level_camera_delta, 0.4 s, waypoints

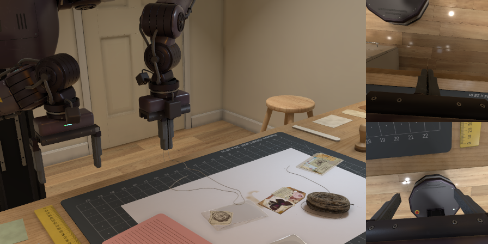R -248 362 749, 0 100 0, -83 0 -56, 110. L -48 353 853, 0 100 0, 83 0 56, 1. Camera 1135, -1 33 94, 100 3 0

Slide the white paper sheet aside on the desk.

R500500500500500500500 L500516500500500500520
